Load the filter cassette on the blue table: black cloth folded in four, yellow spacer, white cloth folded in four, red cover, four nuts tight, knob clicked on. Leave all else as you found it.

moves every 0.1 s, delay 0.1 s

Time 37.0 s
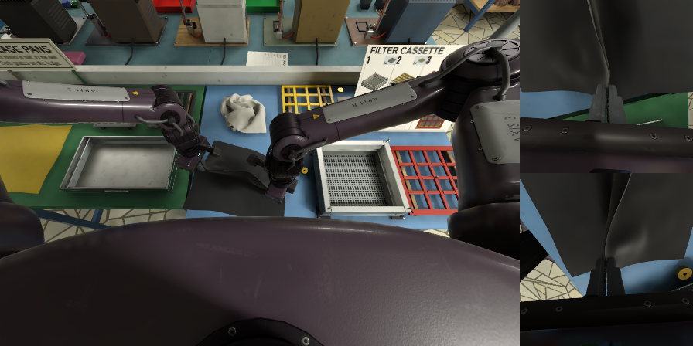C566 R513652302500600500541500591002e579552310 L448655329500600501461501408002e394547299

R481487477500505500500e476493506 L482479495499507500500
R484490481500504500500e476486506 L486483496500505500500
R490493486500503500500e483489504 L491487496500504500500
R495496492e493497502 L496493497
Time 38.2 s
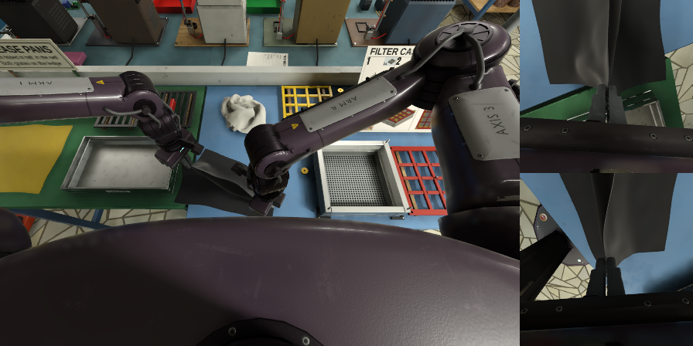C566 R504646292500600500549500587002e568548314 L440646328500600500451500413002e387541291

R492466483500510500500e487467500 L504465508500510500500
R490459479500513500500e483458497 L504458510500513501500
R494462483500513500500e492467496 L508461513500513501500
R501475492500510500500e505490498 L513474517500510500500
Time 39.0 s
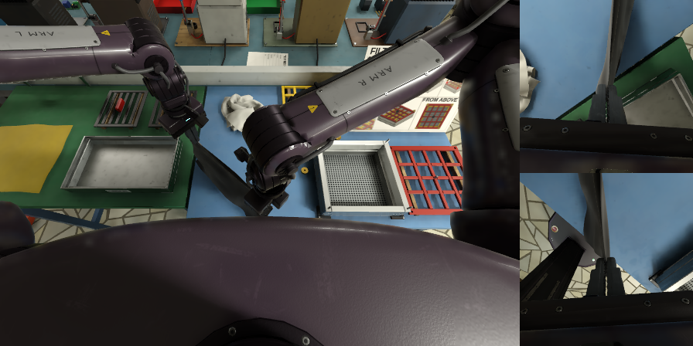C566 R505631291500600500568500573002e568535312 L450632342500600499432499427002e396533298

R523528521 L520527521
R522529519 L518527520
R521529520 L518527520
R522529521e516511495 L519528521e533518517
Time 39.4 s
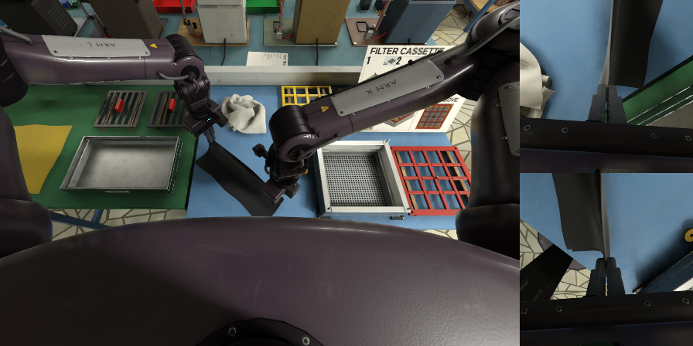C566 R514644300500600500568501573002e579541310 L459644352500600499432499427002e408540307

R522530521e514510495 L520528522e536518516
R522530521 L520527521e536521514
R522529520 L519527520e537522510
R521528519 L518527519
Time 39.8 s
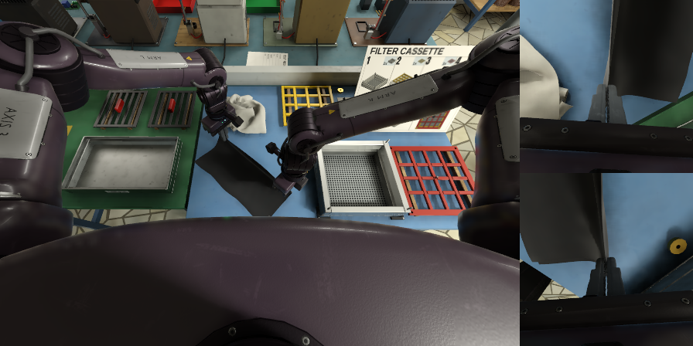C566 R523656310500600499568501573002e584546308 L468657361500600499432499427002e422548313

R518523516 L515521517
R514517512501500500528 L511515512501500500528
R508509506e504510497 L505507506
L500501500
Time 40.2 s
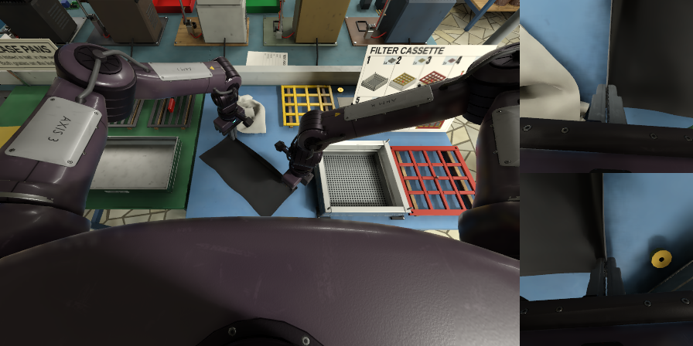C566 R529665316499600500568501573002e588550306 L474665368500600499432500427002e436556315

R501499498 L498498499
R501496499 L498495499
R500484500 L500484498
R499473501500498499540 L499472495500498500540
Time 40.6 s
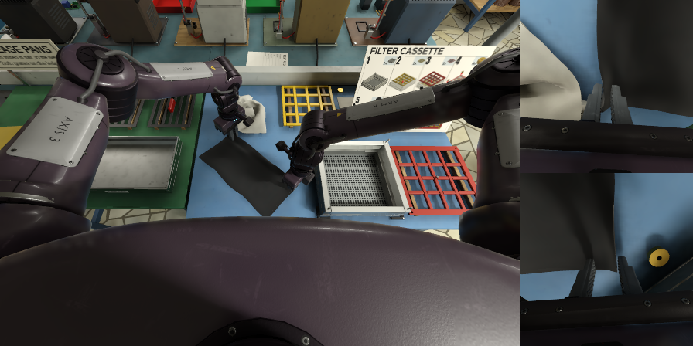C566 R530664316499600500568500573030e589551306 L474664368500600500432500427019e436556315

R494468505500489499540 L495467479500489500540
R487469510500480500531e488477505 L488470461500480500536
R482479514500472500500 L484479448500473500500
R479489518500468500500 L482489440500468500500
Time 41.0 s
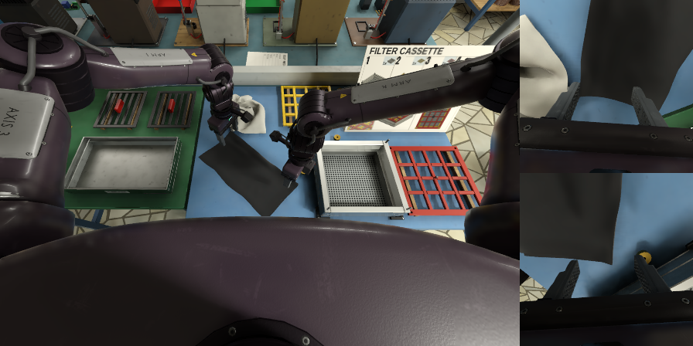C566 R526651320500600500551500586076e588543306 L470651357500600500449500414076e423548314

R478494519500466500500 L482495437499465500500e457502481
R478495520500464500500 L486496439499463500500
R476498522500459500500e465491509 L500498446499459500500
R472500523500455500500e459492509 L514501455499455500500
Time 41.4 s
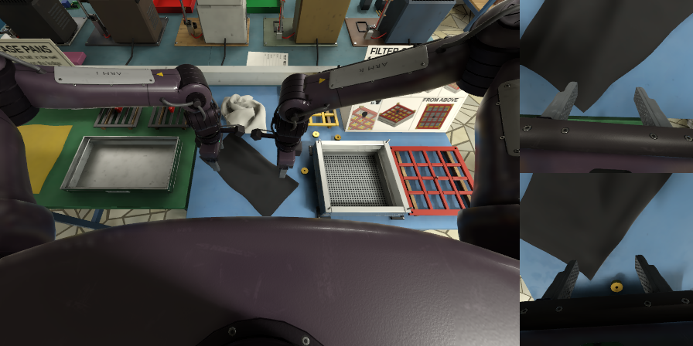C566 R517648329500600499499501600076e579539310 L464648332500600501501501400076e404548305

R471502524501455500500e457496507 L523503465499454500500
R472504522501458501500e460497504 L527504474500457500500
R478504517500466501500 L525504480500466500500e519504511
R485501511501476500500 L518502486499476500500e518495510
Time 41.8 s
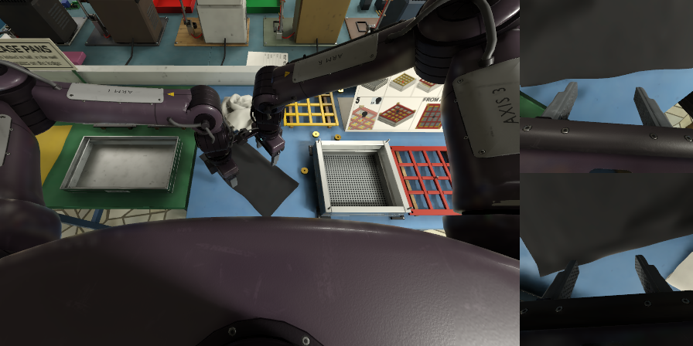C566 R504650339500600499439500579076e561536313 L474650318500600501561500421076e405554306

R493500505501487500500 L509500492499487500500
hold
L500500498500500500500
hold
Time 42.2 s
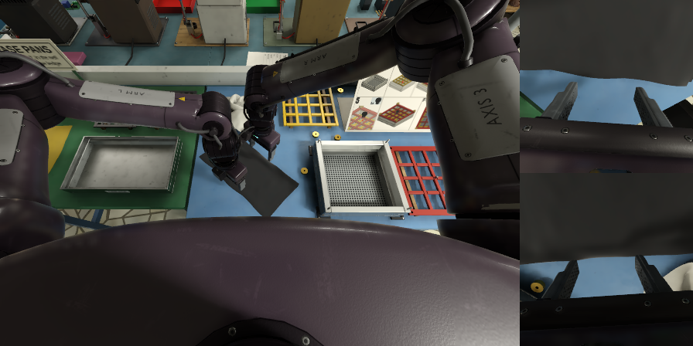C566 R501650342500600500426500567076e554535313 L477650315500600500574500432076e410553308

hold
L501499499
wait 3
R501510501500501500500e500515502 L499510501502501499500
R500522502e498526503 L497522503503501497500
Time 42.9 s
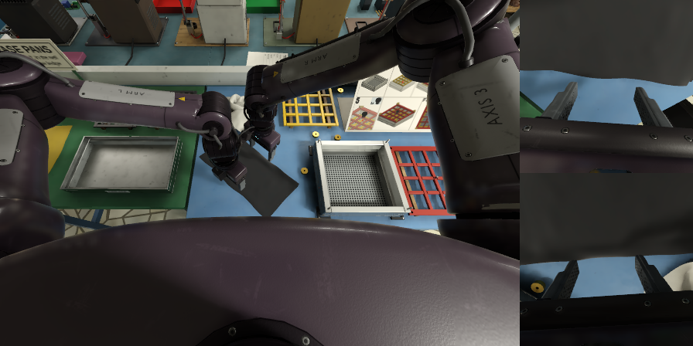C566 R501651342500600500427500568076e555535313 L477651316500600500573500432076e410553308

R498530503500501500500e494531503 L496530504504501496500
R498531504500502500500e492532502 L496531505504501496500
R499527501e495530500 L497527502503501498500
R501520500501500500481 L499519500502501499481
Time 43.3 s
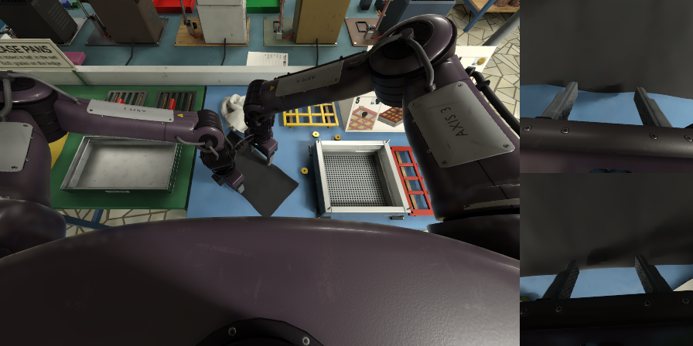C566 R501664344500600499428501570076e553547314 L475664317505600505572500431076e407559306

R501510499 L502510500
R501503499501500501490 L501504499500500500490
R501503499500500500490 L501503499500500500490
R501502499499500500490 L500502499500500500490
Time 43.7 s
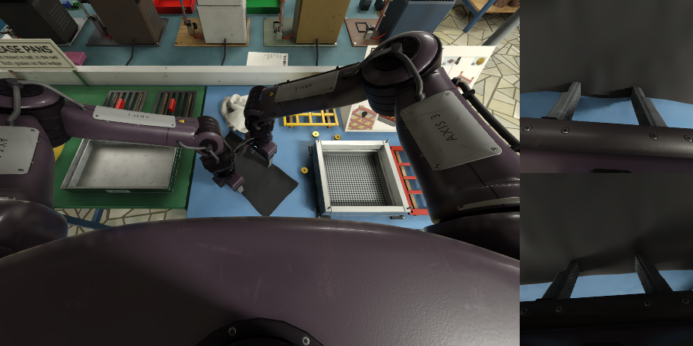C566 R501667345500600500428500569073e553552315 L475667318506600506571500430061e407562306

R501503499500500500490 L500503499500500500490
R501503499500500500490 L500504499500500501490
R501503498500500500490 L499503499500500501490
R501502498500500500490 L499502498499499500490
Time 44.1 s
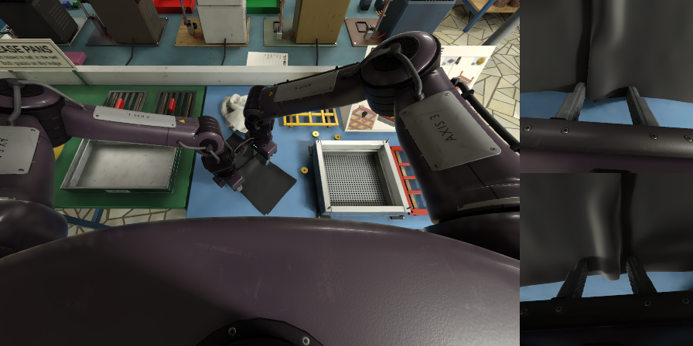C566 R500667345500600500428500569047e552552315 L476667318506600507571500430055e407562306

R501503498500500500490 L499503498500499500490
R501503499500500500490 L499504499500500501490
R501503498500500500490 L499503498500500501490
R501502498500500500490 L499502498500500501490
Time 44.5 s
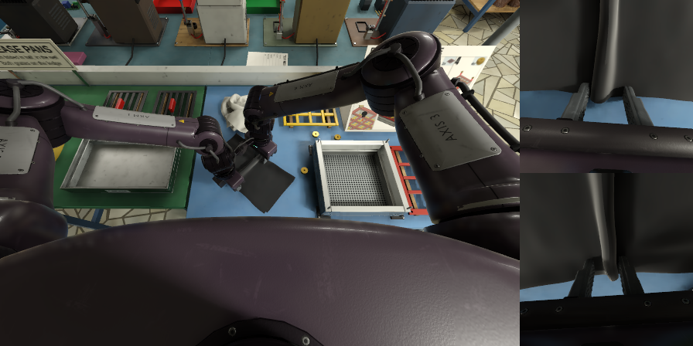C566 R501667345500600500428500570027e552552315 L475667319506600507572500430044e407562306

R501503498499500500490 L499503498499500500490
R501504499499500500490 L500504499499500500490
R501504499500500500491 L499504499500500501490
R501504498500500500493 L500504498500500501490
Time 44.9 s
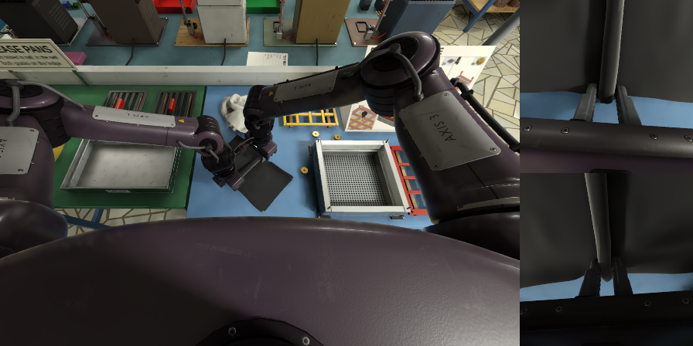C566 R501667345500600500428500570013e552552315 L475667319507600506572500430024e406562306

R501504498500500500494 L500504498500500500490
L499504499500500500492
L499504499499500501492
L500504497499500501500
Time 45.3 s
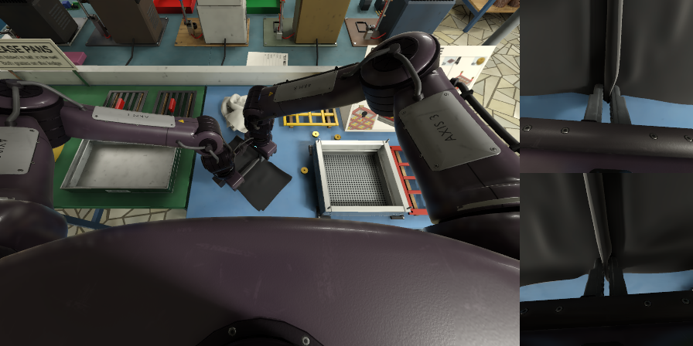C566 R500667345500600500428500570006e552552315 L475667319506600507572500430007e406562306

R502504498500500500490 L500504497
hold
R502504498499500500500
hold
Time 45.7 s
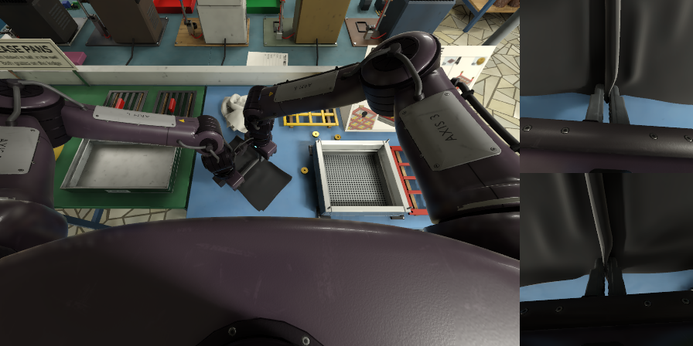C566 R500667345500600501428500570004e552552315 L475667319506600507572500430007e407562306

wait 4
R502501498 L500501497
R502499498 L500499497
R502498498 L500498497
L501498497500500500495
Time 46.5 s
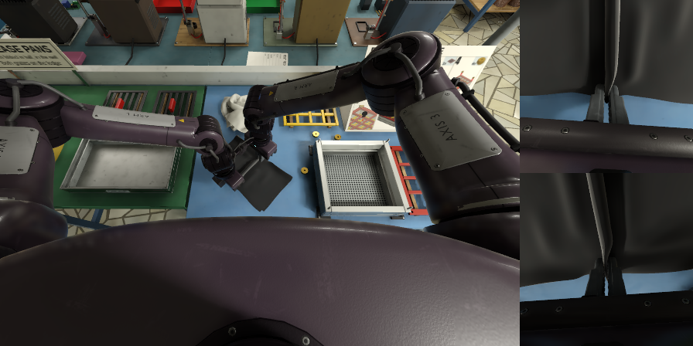C566 R500667344500600500428500570004e552552314 L475667318506600506572500430006e407562306

hold
hold
hold
hold
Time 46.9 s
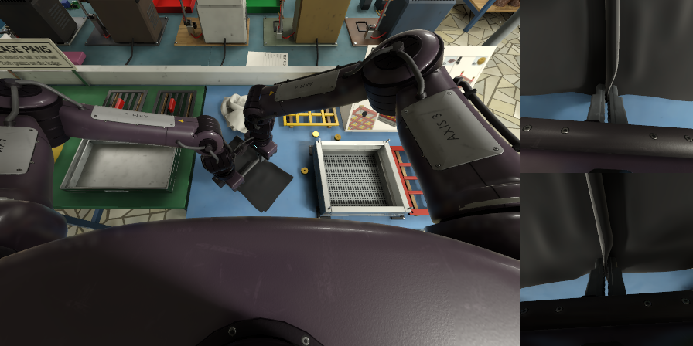C566 R501666344500600499428501570004e553552314 L475666318506600506572500430004e406562305

hold
R501499499
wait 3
R502489499500502500500 L499488500500502500500
R503476498500504500500 L498475501500504500500
R504462496501506500500 L498462501500505500500e494478499
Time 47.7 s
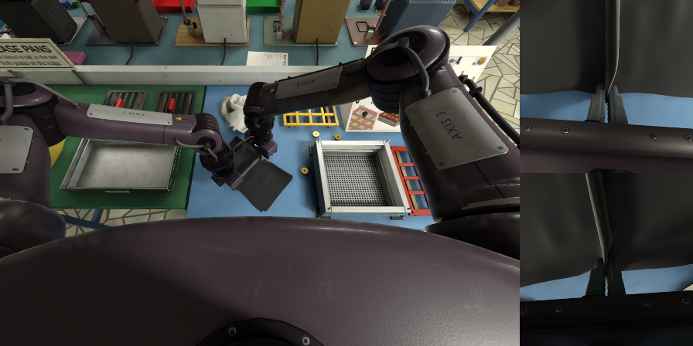C566 R501663344500600500430500571003e554551314 L475663318507600506570500429004e406561305

R504451495500507500500 L498452502500507501500e494470500
R506442496500509500500e515468497 L498443506500510501500
R508439498500512500500e515467495 L498439510499512501500
R510441505499515500500e515469493 L500441520499514501500
